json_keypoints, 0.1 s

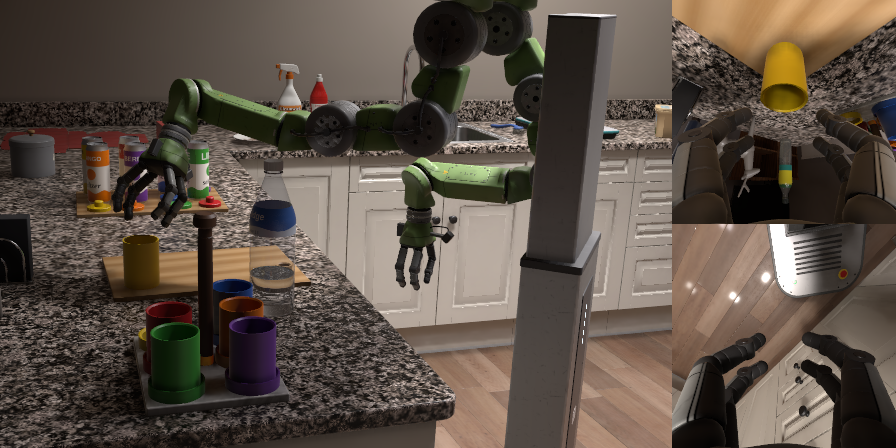R 246 -199 809, 0 0 -100, 12 99 0, 40, tips 18 -28 147, 18 28 146, -18 28 146, -18 -28 146. L 602 388 1060, 4 61 -79, -100 7 0, 71, tips 19 43 146, 18 -44 146, -18 -44 146, -18 44 147. Base. Camera -341 1667 1471, 38 -89 -26, -92 -40 3
{"right": {"points": [245.4, -199.1, 929.4, 242.1, -229.0, 809.5, 249.4, -169.9, 809.3], "thumb": [18.4, -27.6, 146.6], "index": [18.4, 28.1, 146.2], "middle": [-18.4, 28.1, 146.2], "ring": [-18.4, -28.1, 146.2]}, "left": {"points": [597.5, 315.2, 1155.0, 557.1, 391.6, 1060.1, 647.9, 385.0, 1059.8], "thumb": [18.8, 43.3, 146.2], "index": [18.4, -43.8, 146.3], "middle": [-18.4, -44.1, 146.4], "ring": [-18.4, 44.1, 146.5]}, "base": [0.0, 0.0, 0.000]}

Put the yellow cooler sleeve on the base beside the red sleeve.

{"right": {"points": [245.2, -199.3, 929.3, 242.1, -229.6, 809.4, 249.4, -169.8, 809.2], "thumb": [18.4, -27.8, 146.7], "index": [18.4, 28.4, 146.3], "middle": [-18.4, 28.4, 146.3], "ring": [-18.4, -28.4, 146.3]}, "left": {"points": [596.5, 314.5, 1144.3, 556.7, 390.8, 1049.0, 647.5, 384.0, 1049.1], "thumb": [18.8, 43.4, 146.2], "index": [18.4, -43.2, 146.3], "middle": [-18.4, -44.4, 146.4], "ring": [-18.4, 44.5, 146.5]}, "base": [0.1, 0.0, 0.000]}
